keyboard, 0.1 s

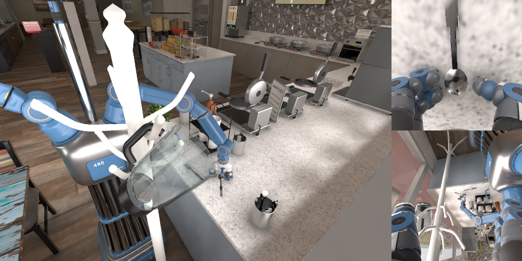R -576 182 377, 47 87 16, -32 0 95, 115, tips 0 -72 116, 15 70 117, -15 70 117. L 165 826 755, -1 100 0, -100 -1 8, 40, tips 0 32 107, 15 -31 110, -15 -31 110. Camera 1749, 1 56 83, 100 -2 0

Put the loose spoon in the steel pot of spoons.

L> r3
